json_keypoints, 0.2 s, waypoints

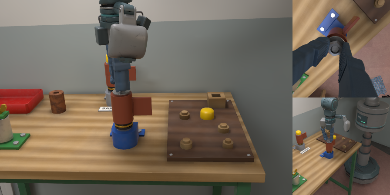R 721 213 146, -1 0 -100, -64 76 1, 23. Camera 424 831 399, 33 -86 -39, -94 -34 -5
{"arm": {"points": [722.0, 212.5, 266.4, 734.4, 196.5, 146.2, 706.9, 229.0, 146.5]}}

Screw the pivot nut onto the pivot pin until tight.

{"arm": {"points": [727.4, 214.4, 265.7, 728.1, 204.9, 145.6, 724.9, 224.7, 145.7]}}
